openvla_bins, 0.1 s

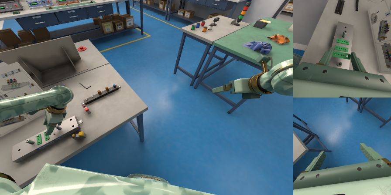R 360 -32 485, -4 9 100, 100 -4 5, 110. L -488 149 543, -57 77 30, -59 -63 50, 55. Base. Camera 602, 0 -62 -78

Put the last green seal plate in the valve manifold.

128 128 128 128 128 128 255 128 129 129 128 128 128 104 128 128 128
